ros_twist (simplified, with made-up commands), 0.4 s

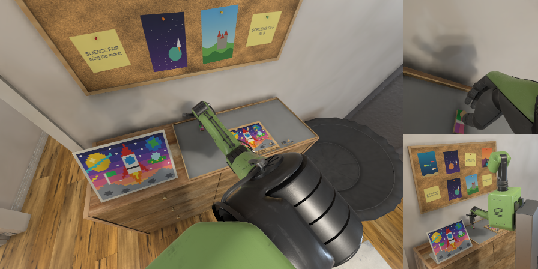R 577 -434 58, 0 -3 -100, 72 -69 2, 17, tips 15 31 125, 24 63 125, 7 63 125, -10 40 66. Base. Head -40 52. Camera 108 -48 712, 47 -39 -79, -64 -77 0

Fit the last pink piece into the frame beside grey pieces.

twist: {linear: {x: 0.001, y: 0.002, z: -0.047}, angular: {x: 0.03, y: 0.00, z: 0.00}}
gripper: {position: 0.012}
thumb: {thumb_x: 0.001, thumb_y: 0.009, thumb_z: -0.001}
index: {index_x: -0.001, index_y: -0.004, index_z: 0.000}
middle: {middle_x: 0.000, middle_y: -0.004, middle_z: 0.000}
ring: {ring_x: 0.000, ring_y: 0.000, ring_z: 0.000}
cmd_vel: {linear: {x: 0.000, y: 0.000}, angular: {z: 0.000}}
head: {pan: 0.00, tilt: 0.00}
